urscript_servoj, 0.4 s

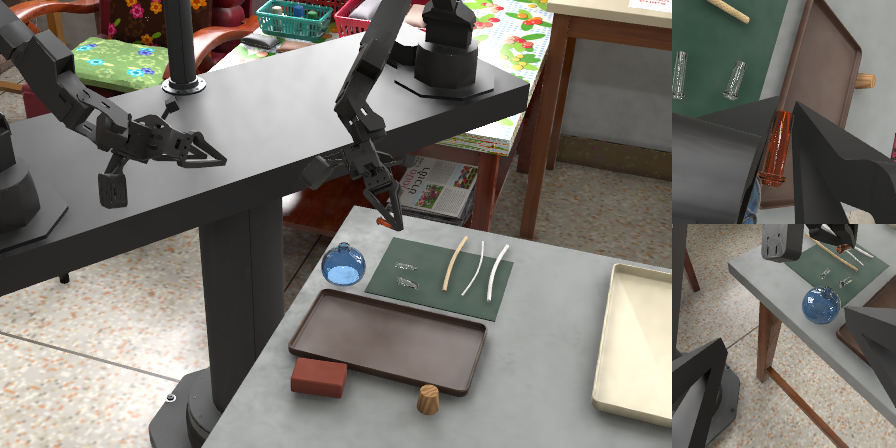R joints 26 -15 144 83 40 43, 295 -212 207, 22 81 -54, 94 -2 34, 66. L joints 60 41 78 122 -44 148, 460 14 100, 73 -9 -68, 49 -61 62, 9. Camera 1328 -737 860, -67 49 -55, 58 81 2
servoj([0.4508, -0.2682, 2.5143, 1.4467, 0.6957, 0.7482]) # right
rq_move(0) # right
servoj([1.0502, 0.7215, 1.3661, 2.1280, -0.7655, 2.5772]) # left
rq_move(221) # left

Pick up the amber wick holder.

servoj([1.0408, 0.7174, 1.3150, 2.1905, -0.6172, 2.7240]) # left
rq_move(239) # left
